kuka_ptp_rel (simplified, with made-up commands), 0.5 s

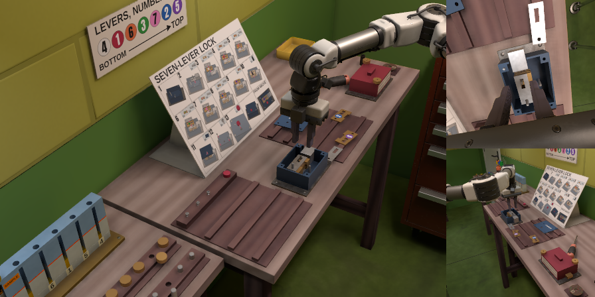R joints 47 98 -90 115 -82 87 -28, 676 85 82, -1 0 -100, -100 -10 1, 30. Torso joints 660. Base. Camera 107 1068 882, 52 -61 -59, -78 -63 -4

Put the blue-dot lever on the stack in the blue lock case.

PTP_REL {A1 13.58, A2 -0.42, A3 0.29, A4 -1.68, A5 -0.12, A6 0.49, A7 -12.19}
